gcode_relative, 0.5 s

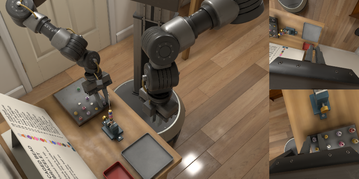R 459 0 28, 19 36 -91, 88 -47 0, 25. L 610 281 277, 0 -1 -100, 40 92 -1, 11. Base. Camera 1091 430 1045, -57 -26 -78, -41 91 0

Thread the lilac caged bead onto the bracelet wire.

T1 G91 G1 X8.9 Y-4.2 Z30.6
T2 G91 G1 X0.0 Y0.0 Z0.0 A0.0 B0.0 C0.0 S0.4
